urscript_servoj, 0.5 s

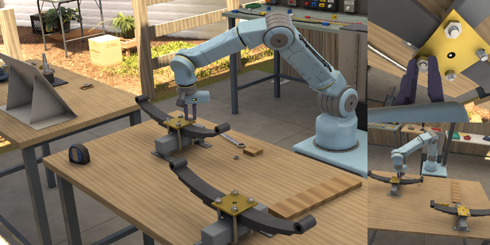R joints 3 39 -45 88 8 77 55, 527 -284 128, 0 0 -100, 76 -65 0, 16. Torso joints 474. Camera 1645 1115 824, -57 -73 -37, -77 64 -7
servoj([0.0545, 0.6776, -0.7934, 1.5408, 0.1352, 1.3416, 0.9513])
rq_move(199)
set_torso([0.474])

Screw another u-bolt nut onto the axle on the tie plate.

servoj([-0.0989, 0.8193, -1.1338, 1.5728, 0.3440, 1.4866, 1.7998])
rq_move(255)
